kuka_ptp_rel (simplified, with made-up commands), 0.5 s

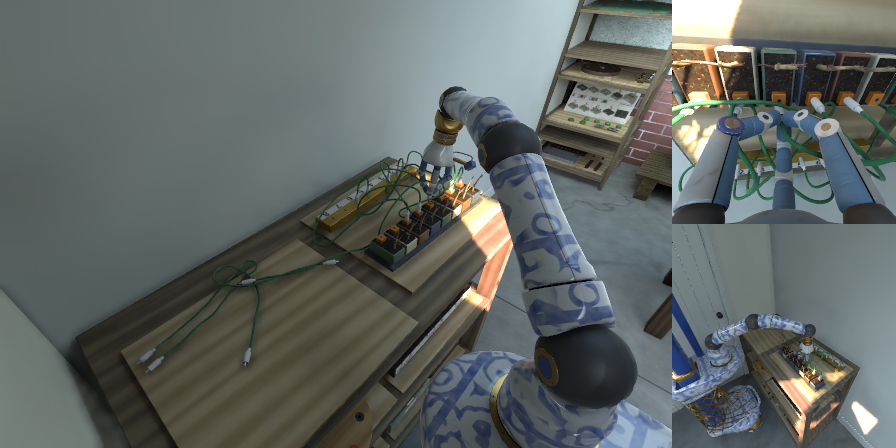R joints 39 56 -10 47 16 80 -107, 530 -394 954, 6 12 -99, 50 85 13, 1, tips 0 -12 146, 6 3 146, -6 3 147. Torso joints 521. Base. Camera 106 406 1537, 56 -55 -63, -72 -69 -3

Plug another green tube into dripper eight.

PTP_REL {A1 0.00, A2 -0.49, A3 0.00, A4 1.02, A5 -0.02, A6 -0.51, A7 -0.20}
GRIP(0.0)
